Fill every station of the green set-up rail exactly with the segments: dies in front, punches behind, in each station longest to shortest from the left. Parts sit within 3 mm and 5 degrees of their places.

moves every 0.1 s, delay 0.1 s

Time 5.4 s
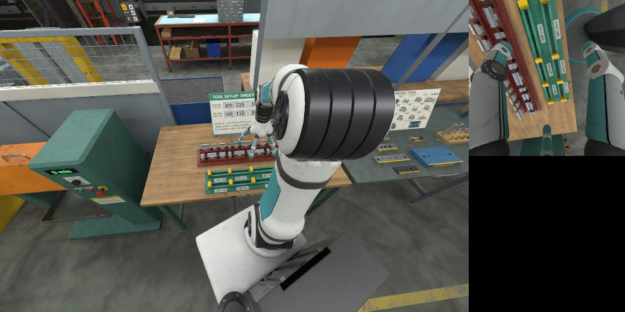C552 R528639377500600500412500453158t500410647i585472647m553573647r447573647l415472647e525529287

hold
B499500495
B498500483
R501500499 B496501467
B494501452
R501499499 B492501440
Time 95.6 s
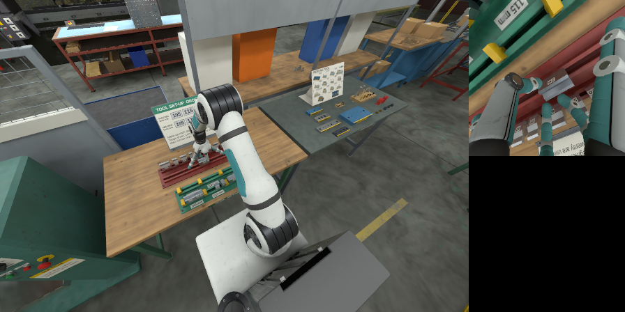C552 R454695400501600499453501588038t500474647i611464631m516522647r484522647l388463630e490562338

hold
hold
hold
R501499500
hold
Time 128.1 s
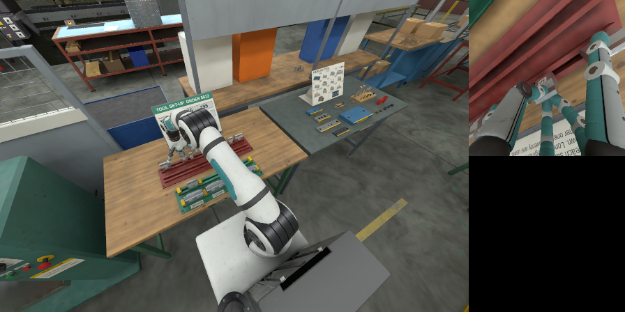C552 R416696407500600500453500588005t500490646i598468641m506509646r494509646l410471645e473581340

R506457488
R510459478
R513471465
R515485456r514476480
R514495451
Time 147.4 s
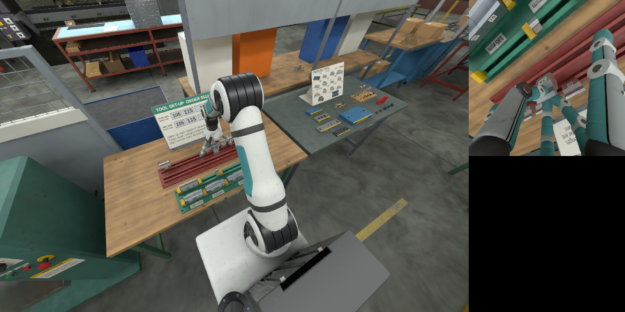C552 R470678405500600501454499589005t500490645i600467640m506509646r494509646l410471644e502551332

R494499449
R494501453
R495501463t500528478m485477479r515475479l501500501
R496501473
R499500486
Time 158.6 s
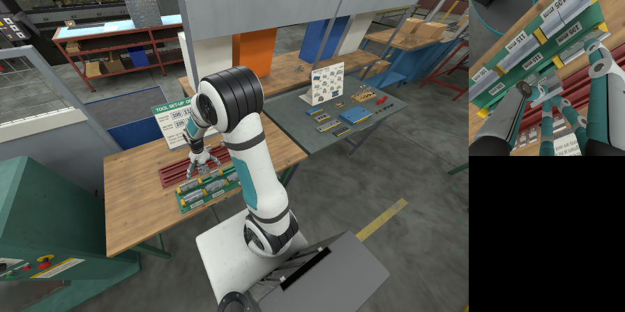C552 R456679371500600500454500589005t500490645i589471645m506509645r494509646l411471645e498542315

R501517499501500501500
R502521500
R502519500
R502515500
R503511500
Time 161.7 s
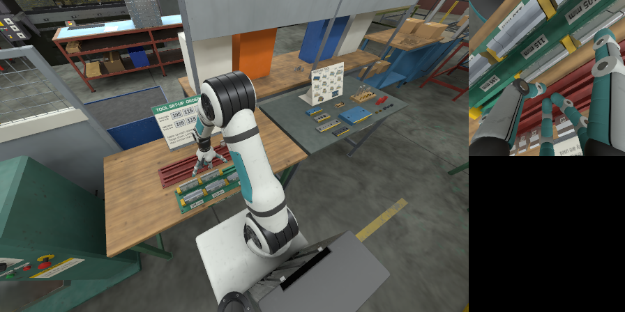C552 R462689385499600501454499589015t500484646i603466637m509513646r491513646l397467637e497549327

R522499544500500499500i506498495
R522499544l497499497
R522499544i501500499l498499498
R522500544
R522500544
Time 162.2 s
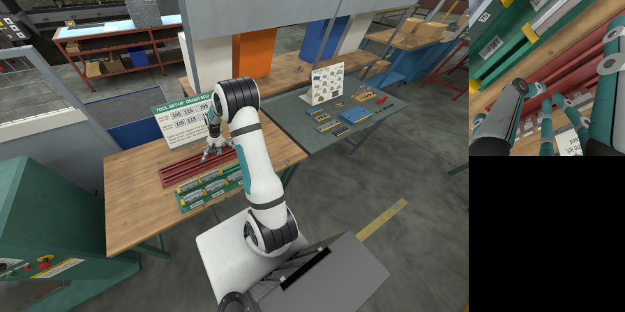C552 R474689409500600500454500589017t500484646i612464630m510513646r490514646l388464630e502557339

R521499544
R521499544
R521499544
R520501542500500500500
R519502538
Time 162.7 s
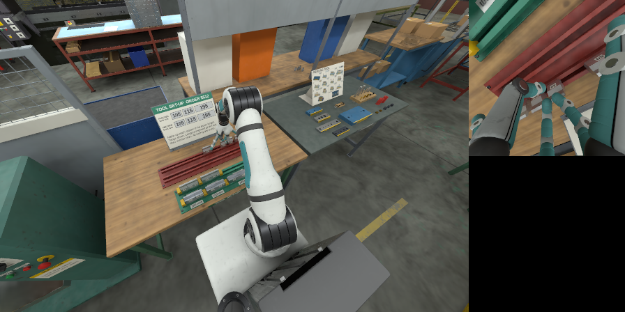C552 R486689433500600500454500589017t500484646i612464629m510513646r490514646l387463629e507570351

R515503530
R511502521
R506501510
hold
hold
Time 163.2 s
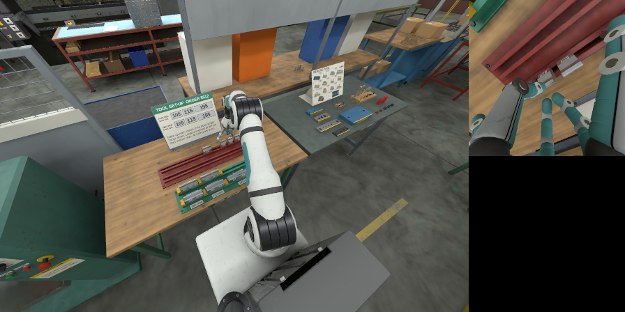C553 R493691447500600499454500589017t500484646i612464629m510513646r490514646l387463629e510582358

hold
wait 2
R500499499
R499499499
hold
hold
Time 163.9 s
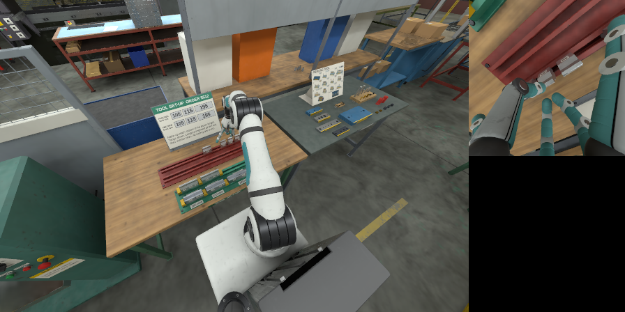C552 R492691447500600500454500589017t500484646i612464629m510513646r490514646l387463629e510582358

hold
R501508499
R501517499
R501519499
R500515500t500501500m499499500r501499500
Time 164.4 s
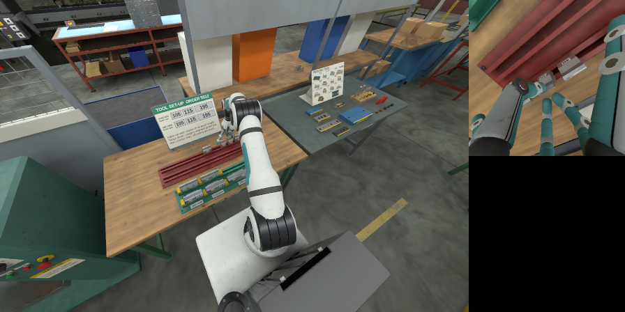C552 R492695447500600500454500589017t500484646i612464629m510513646r490514646l387463629e509584359

R500510499t500504500m497496500r503496500
R500506499
R501502499t500504501m497496500r503496500
Rt500499500m497496500r503496500
Rt500501499m499499499r501499499
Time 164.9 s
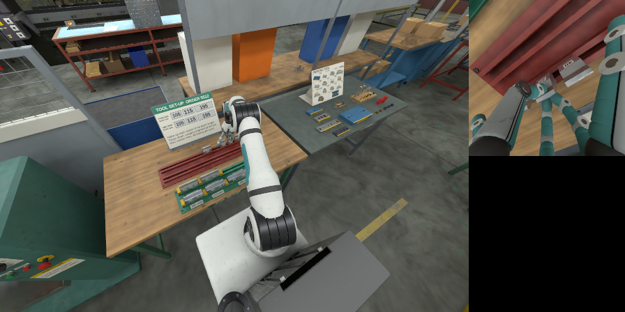C552 R492700448500600500454500589010t500487647i612464629m507510647r493510647l387463629e509587360

Rt500513492i498501502m493490493r507490493l501501501
Rt500525483i494502505m487482484r513482484l504502504
Rt500531476m483477478r517477478l506502505
Ri494502505l506502505
Rt500529477i494502505l506502505
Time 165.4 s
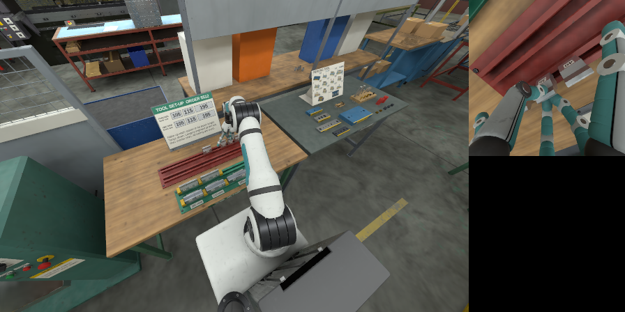C552 R492701447500600500454500589005t500489645i607465634m506509646r494509646l392465634e509587360

Ri494502505l506502505
Ri494502504l506502505
Ri493502504
Ri493502504r515477479
Ri493502504
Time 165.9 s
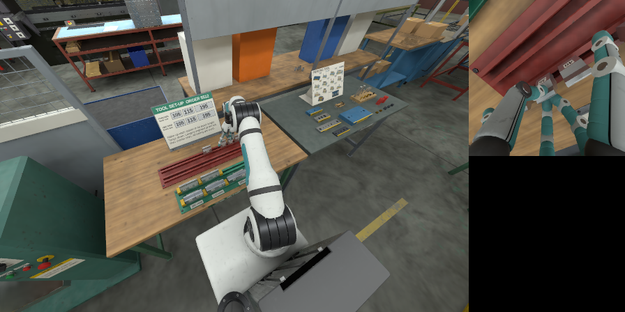C552 R492701447500600500454500589005t500489645i599468640m506509646r494509646l399467639e509587360

R501498498i493502504
hold
hold
R501491499
R501482499
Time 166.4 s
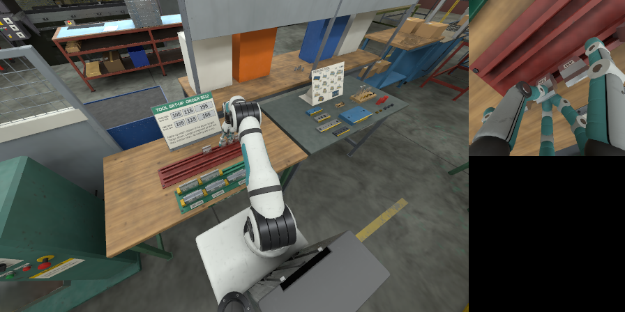C553 R492701447500600500454500589005t500489645i590471645m506509646r494509646l400468640e509587360

R501471498
R502465496
R505459489
R510459481
R517469470
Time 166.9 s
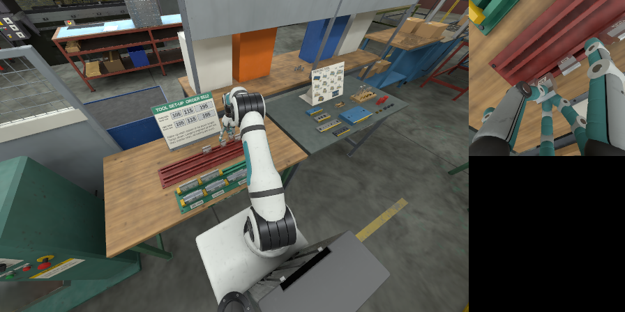C553 R494684444500600500454499589005t500489645i590471645m506509646r494509646l400468640e511577355

R523483462
R525493458
R526497458
R526498458
R526498458
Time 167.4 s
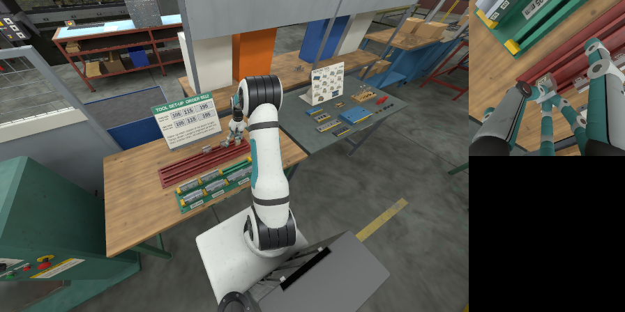C552 R506678424500600501454499589005t500489645i590471645m506509646r494509646l400468640e516557342

R525499460
R523501464
R518501471
R513501479i499500500m484477478r515477480
R507499489
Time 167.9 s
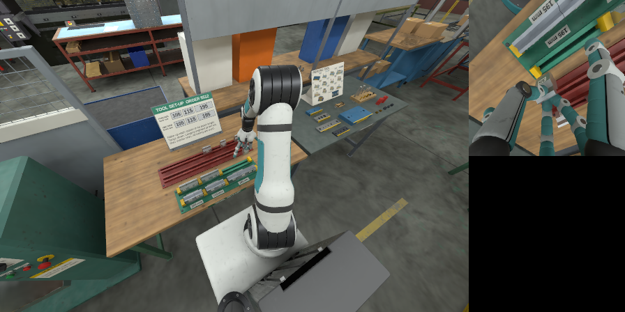C552 R517679405500600501454499589005t500489645i590471645m506509646r494509646l400468640e521547332

R503499496
hold
R500498499
hold
hold
R501508500501500500500
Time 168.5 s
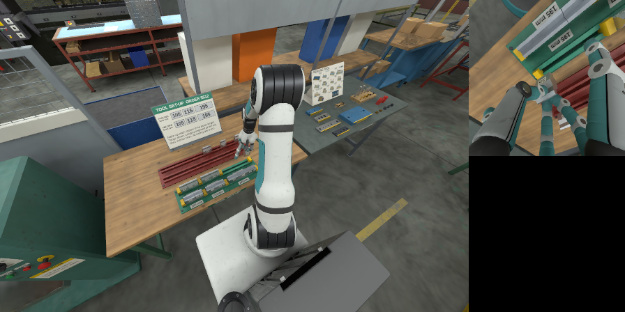C552 R519679404500600500454500589005t500489645i589471645m506509646r494509646l400468640e522546330

R501518500502500501500
R500523499
R501521500
R501521500
R501520499
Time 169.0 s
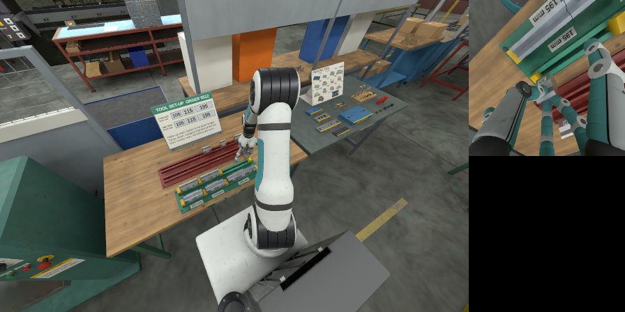C552 R519689404499600502454498589005t500489645i589471645m506509646r494509646l400468640e522550335

R501517499
R501514499
R502510499
R502507500
R502505500
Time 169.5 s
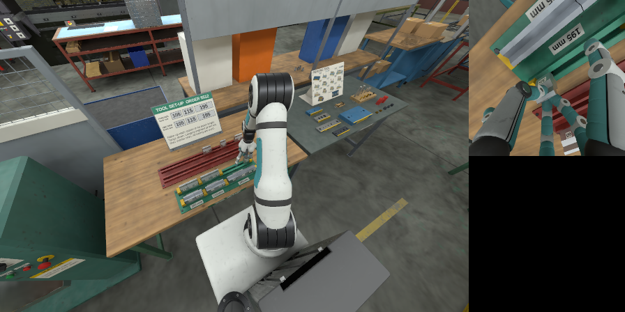C552 R519698404499600502454498589005t500489645i589471645m506509646r494509646l400468640e522555341

R501503499
hold
R500499499
hold
Rm483476478r514478481
hold
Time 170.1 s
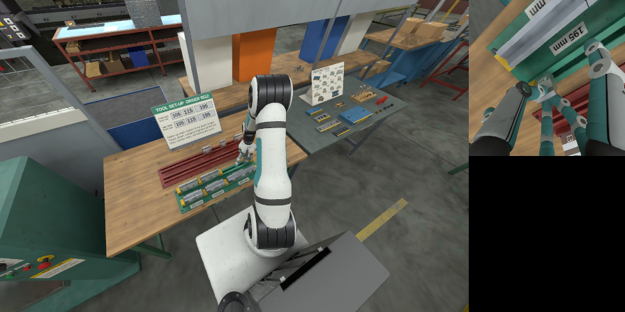C552 R519701404499600502454498589005t500489645i589471645m505509646r494509646l400468640e522556342

hold
hold
R501499500
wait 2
R501501500t500515490m491487490r507488492
Rt500499500m500499500r500499500
Rm500501500r500501500
Rm500501500r499501500
Rt500501499m500501499
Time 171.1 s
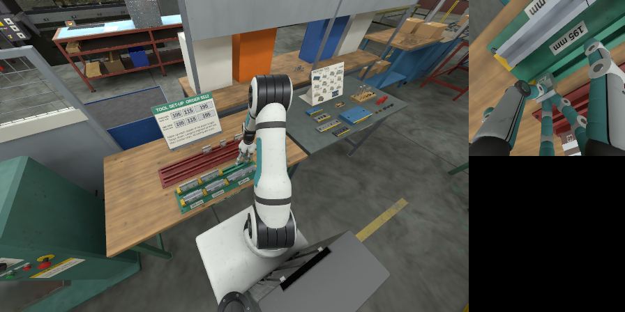C552 R519701405499600502454498589009t500486646i589471645m507509647r493509647l400468640e522556343

R500500499t500500499r500501499
Rt500498499m501502499r499502499
R500498499
R500490499r499501500
R499480500
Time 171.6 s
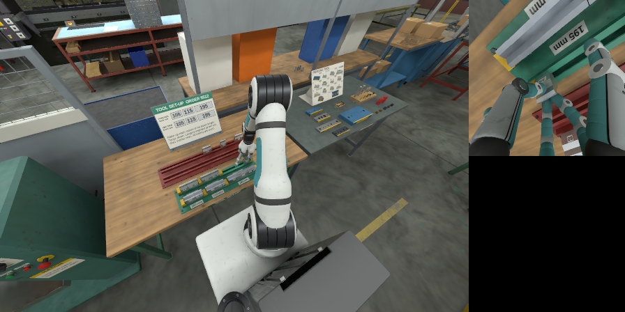C552 R519701404499600502454498589013t500484645i589471645m508512645r492512646l400468640e522556343

R491473507t500500501i508498496m501501501r499501501l496499497
R482473515i514495492m501501501l494498495
R472482525499500500500t500499501i516495490r499502501l492497494
R466493531i514496490m501501500
R463499533i510497492r499501500
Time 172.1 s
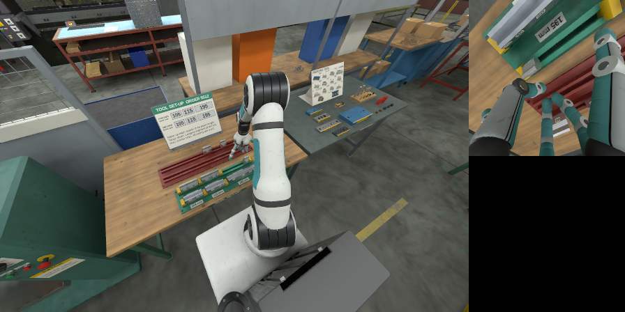C552 R510689413499600501454499589016t500484646i603466637m509513646r491513647l397466637e519554340

R463499532500500500500i507498494m501501500
R463499532l496499497
R463500532500500500500
R465501531l496499496
R468502528l495498496
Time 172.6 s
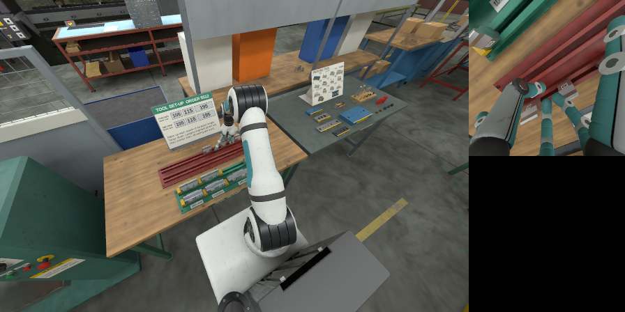C552 R490690431500600500454500589018t500483646i612464630m510514646r490514646l391465633e509566349

R475502522
R482502515
R492501508500500500500
hold
R500499499
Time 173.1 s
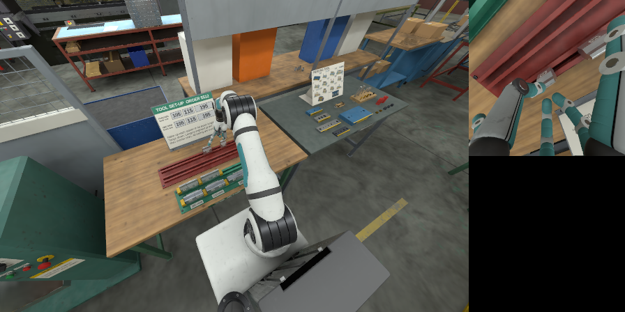C552 R480691441500600499454501589018t500483646i612464630m510514646r490514646l388463630e504578355

hold
R501500499
R501509500
R501517500
R500519500
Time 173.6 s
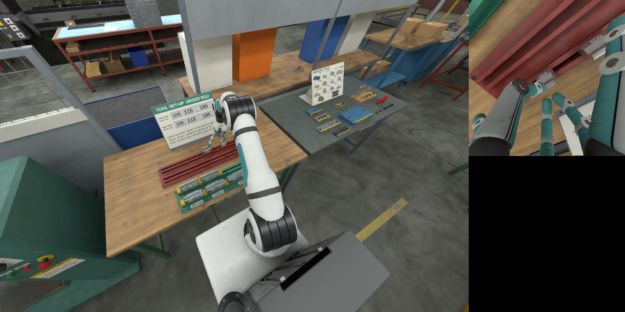C552 R480694441500600500454500589018t500483646i612464630m510514646r490514646l388463630e503579356

R501515499t500501500m499499500r501499500l499500499
R501510499t500505500m498496500r503496500
R501506499
Rt500505500m497496500r503496500
Rt500499500m497496500r500499500
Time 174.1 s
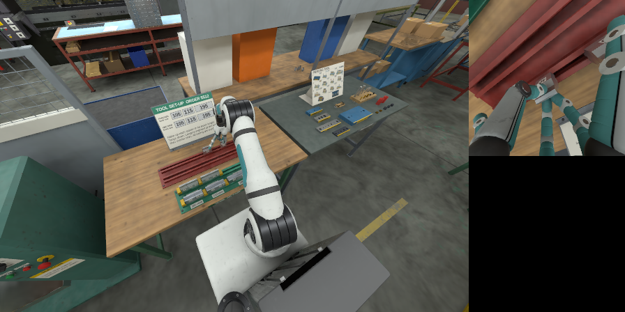C552 R480701441500600500454500589011t500487647i612464630m508511647r492511647l389464631e503584357

Rt500507496m497496497r503495497l499500499
Rt500519487i496501504m491487489r510486489l501500501
Rt500529478i494502505m485480481r516478481l504501503
Rt500530476i494502505m485478480r516477479l506502505
Rt500529477i494502505l506502505
Ri494502505l506502505
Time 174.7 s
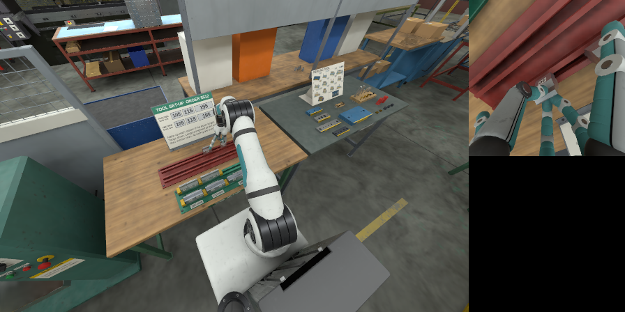C552 R480701441500600500454500589006t500490645i607465634m506509645r494510646l393465634e503584357

Ri494502504l506502505
Ri494502504l504501503
Ri494502504
Ri493502504
hold
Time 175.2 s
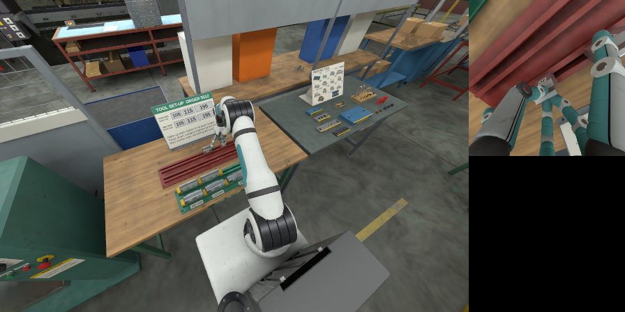C552 R480701441500600500454500589006t500490645i598468640m506509645r494510646l400467640e503584357

R501497499
Ri497501501
hold
Ri497501501r514476479
hold
R501494499
R501487499
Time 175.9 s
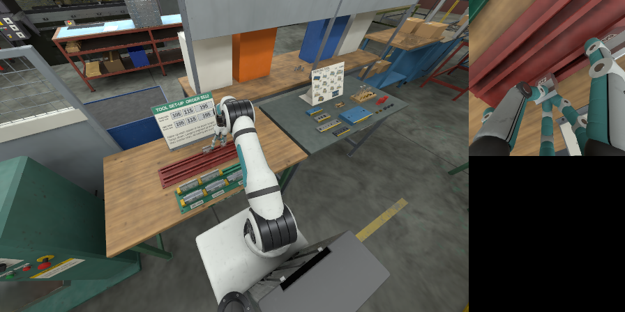C553 R480700441500600500454500589006t500490645i590471645m506509645r494509646l400467640e503584357

R501478498
R501468497
R504460493m487477481
R509457486
R516464475
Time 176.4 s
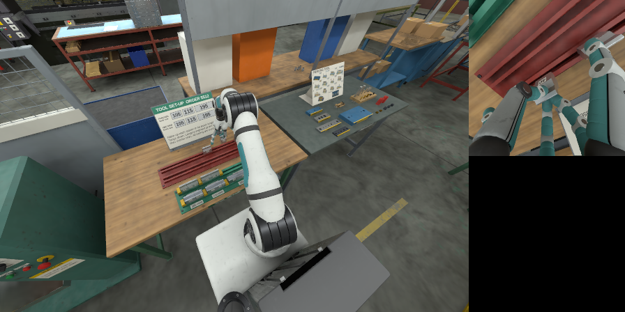C553 R481686439500600500454500589006t500490645i590471645m506509645r494509646l400467640e504575353

R522478466
R527490461
R530496460
R530497460
R531498461
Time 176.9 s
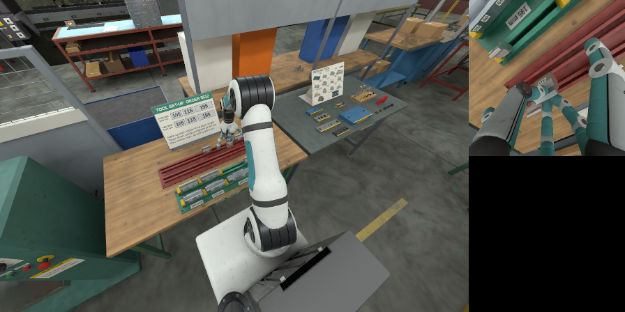C552 R494678420500600500454500589006t500490645i590471645m506509645r494509646l400467640e511556341

R531499462
R530500465
R525500470
R519500477
R512500485
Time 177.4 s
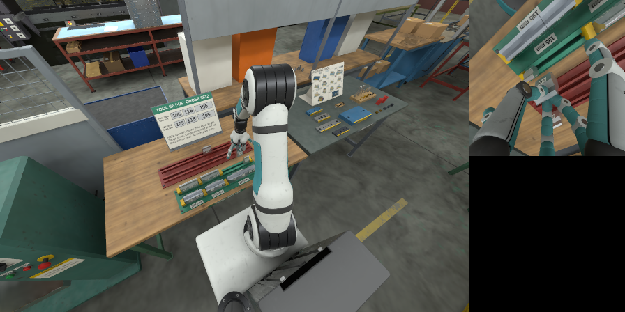C552 R508679402500600500454500589006t500490645i590471645m506509645r494509646l400467640e518545330

R506499494
hold
hold
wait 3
R500499499t500528478m488476480r513475479
hold
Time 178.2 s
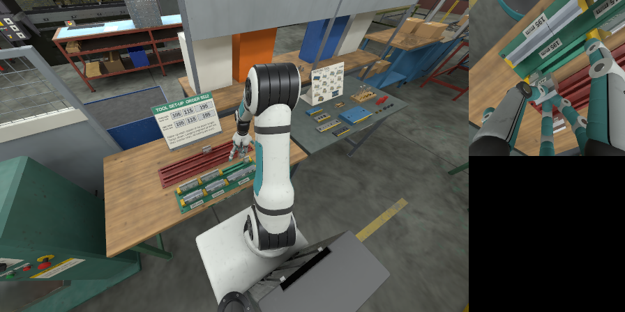C552 R510679399500600500454500589006t500490645i590471645m506509645r494509646l400467640e519544328

hold
R501498499
hold
R501500499
R501508500501500500500
R501517500
R500521500501500501500
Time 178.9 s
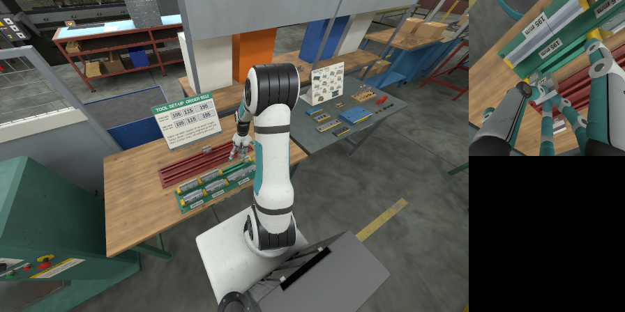C552 R510681400500600500454500589006t500490645i590471645m506509645r494509646l400467640e519545329

R501521500
R501521499
R501520499
R501517499
R501514500
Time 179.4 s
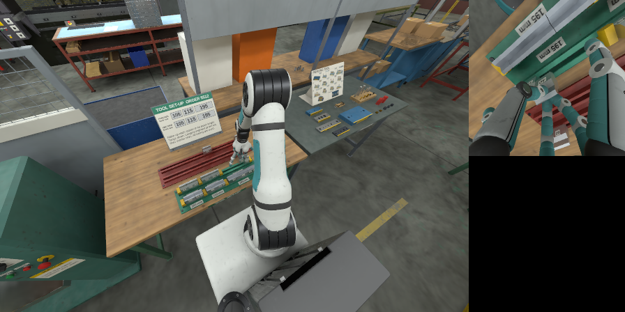C552 R510694400499600501454499589006t500490645i590471645m506509645r494509646l400467640e518551337

R502510500
R502507499
R502505499
R501503499
hold
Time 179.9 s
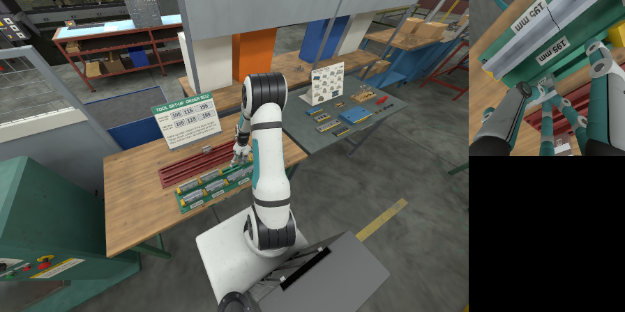C552 R511700400499600501454499589006t500490645i590471645m506509645r494509646l400467640e518555340

hold
R501500499t500522484m490482486r510481486
R501501499t500508496m497493496r503493496
Rt500499500m500501500r499500500
Rr500501500
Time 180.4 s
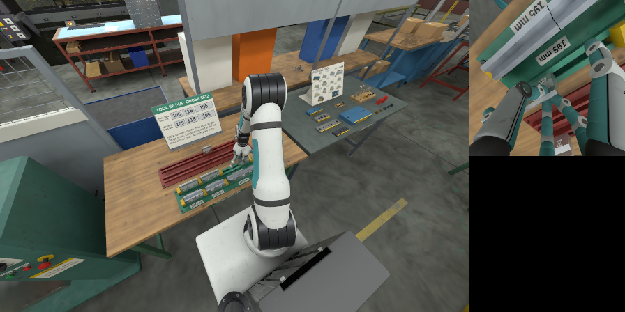C552 R511701400499600501454499589007t500489646i590471645m507510646r494510646l400467640e518555341

Rt500500499m500500499r500500499
Rt500500499m501500499r500500499
Rt500499499m501501499r499501499
Rt500499500m501502500r498502500
R501494499t500499500
R501484500r499501500
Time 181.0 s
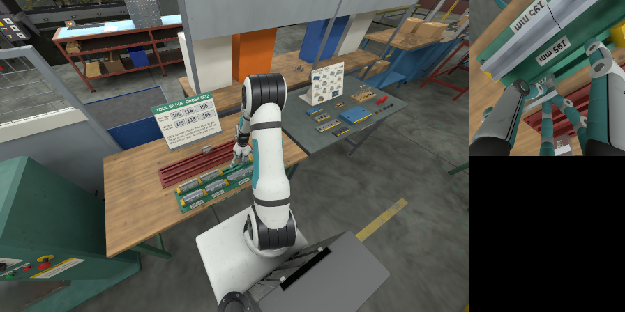C552 R511701400499600501454499589012t500486645i590471645m508512645r492512645l400467640e518555341

R500476507t500499500i510497495r499501500l495498496
R499472518t500498501i513496492m501501501r499501501l491497493
R497477532i513496492
R496488544i512496491l496499496
R496497550l496499496
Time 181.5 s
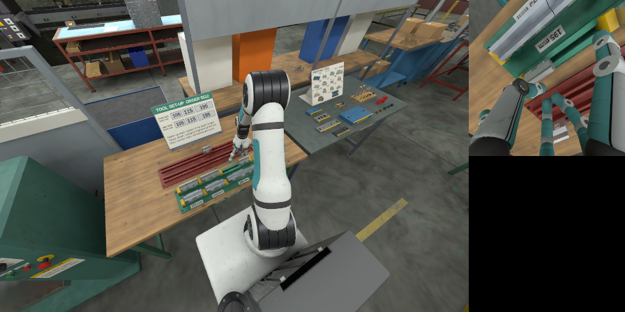C552 R510690408499600501454499589016t500484646i601467638m509513646r491514646l394465635e518553339

R497499551t500499500i507498495l495499495
R497499551500500500500i505498496l494498495
R497499550i503499497
R496500549
R496501546i503499497
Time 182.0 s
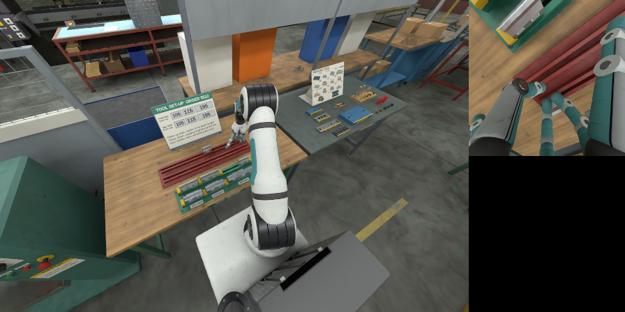C552 R509689436500600500454500589017t500483646i611464631m509513646r490514647l387463629e517569352

R497502539i502499498
R498502530501500499500
R499502519i504499496
Ri504499496
R500499501
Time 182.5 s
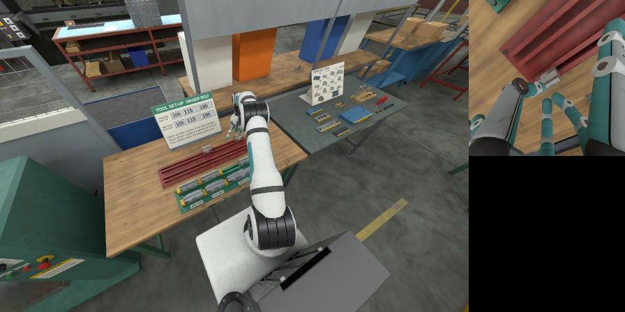C553 R507691455500600500454501589017t500483646i610464632m509513646r490514647l387463629e516588361

R500498499
hold
R500504499
R500513499
R500518499
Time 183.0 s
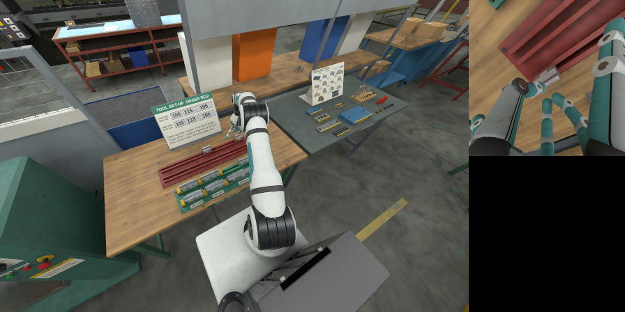C552 R507692455500600500454500589017t500483646i610464631m509513646r490514647l387463629e516589362

R500517499
R501513499t500503500i502499498m499498500r502497500
R501507499t500504500m498497500r503496500
R501504499t500505500m498496500r503496500
R500501499t500505500m497496500r503495500
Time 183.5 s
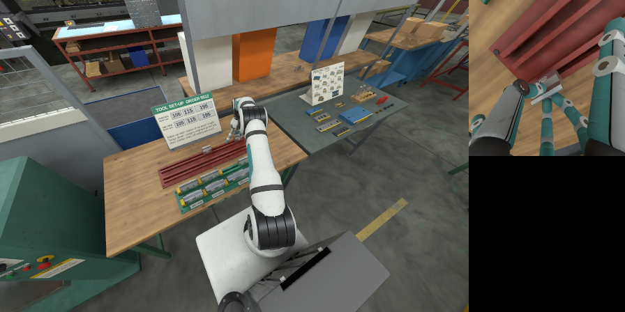C552 R507700455500600500454500589015t500485646i610464632m509513646r491513647l387463629e516593363

Rt500499500m497496500r500499500
Rt500506496m497495497r504494496l501500501
Rt500519487i499500501m490487489r510485488l503501503
Rt500529478i496501503m485479480r516478480l506502505
Rt500530476i494502505m484478479r517477478l507503506
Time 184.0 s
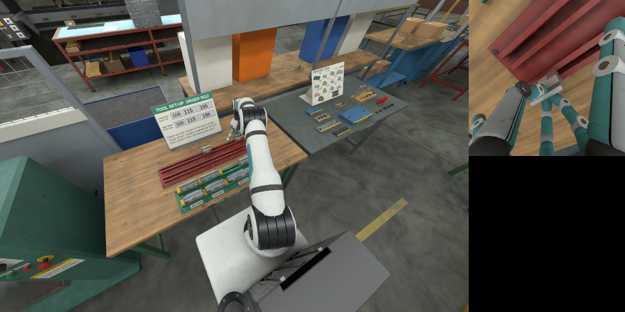C552 R507701455500600500454500589007t500488646i610464631m507509646r493509646l388463630e516594363

Ri494502505r516477479l506502505
Rt500529477i494502505l506502505
Ri494502505m485478480l506502505
Ri496502503l506502504
Rl503501502
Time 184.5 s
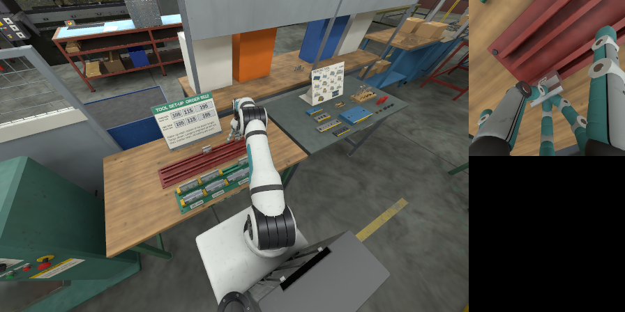C553 R507701455500600501454500589005t500489645i602467639m506509646r494509646l397467638e516594363

hold
R500497498i498500501l503501502
hold
Ri498501501
Ri498501501
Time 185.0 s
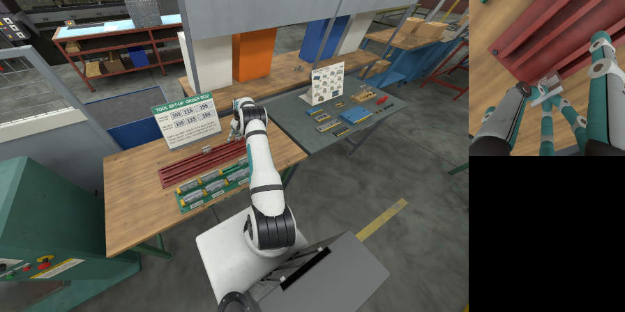C553 R507701455500600501454500589005t500489645i597468641m506509646r494509646l403469642e516593363

Ri497501502
R500496499i497501502
R500490499
R501482499
R501471498
R502461495
R504456487
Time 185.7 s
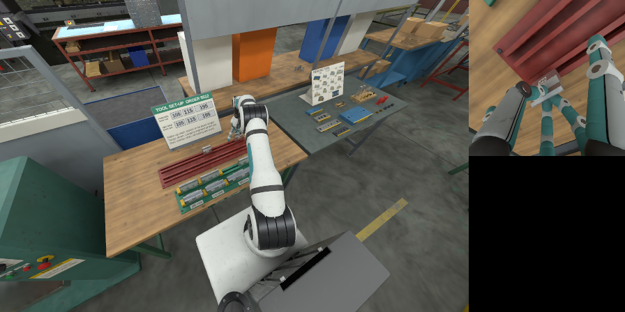C553 R507695455500600500454500589005t500489645i594469643m506509646r494509646l404469642e517590362

R507458477
R506470464
R504483455
R500493450
R496496449
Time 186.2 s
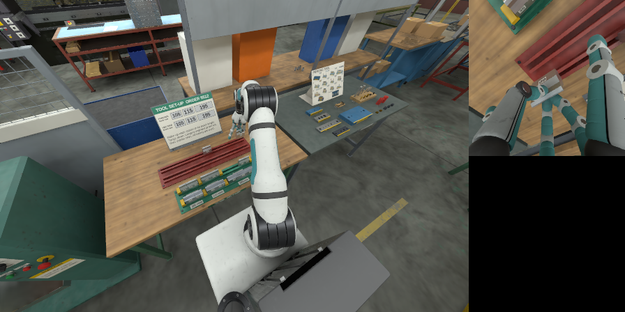C553 R510679443500600501454499589005t500489645i594469643m506509646r494509646l404469642e518567350

R493497449m486477479
R492497450
R490497450
R488498451
R488499454
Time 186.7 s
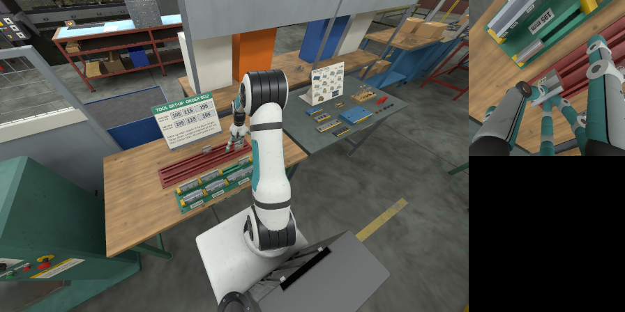C552 R506678414500600501454499589005t500489645i594469643m506509646r494509646l404469642e517550335

R489499458
R491500467
R493500476
R497499487
hold
